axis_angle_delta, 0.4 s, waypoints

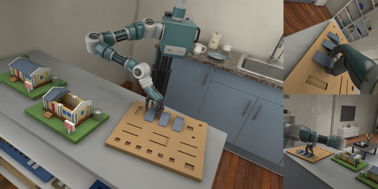R 458 -104 909, 19 -7 -98, 34 94 0, 41, tips 15 18 125, 24 73 125, 6 73 126, -10 40 66, -21 39 60. Base. Camera 1323 -265 1538, -85 9 -53, 1 99 15

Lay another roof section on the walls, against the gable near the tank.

position: 0.0 -0.2 0.8; gripper: 2.6; thumb: 0.0 0.7 -0.1; index: 0.0 -0.3 -0.1; middle: 0.0 -0.4 -0.1; ring: 0.0 0.0 -0.3; little: 0.0 0.0 -0.3
base: 0.0 0.0 0.0
